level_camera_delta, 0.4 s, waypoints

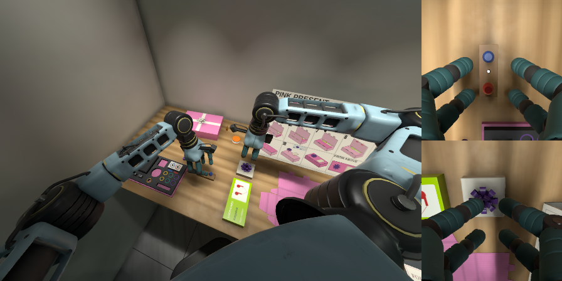R 152 458 329, -1 100 0, 36 1 93, 13, tips 19 -15 131, 19 14 131, -19 15 131, -19 -15 131. L -26 489 287, 32 94 -13, -36 0 -93, 35, tips 19 26 130, 19 -26 131, -19 -26 131, -19 26 131. Base. Head -29 49. Camera 566, 0 75 66, 100 0 0

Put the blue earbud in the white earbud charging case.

R500500500500500500499t500501500i500499500m500500500r500500500 L541504490497500490501t500499500i500501500m500501500r500500500 B500500500
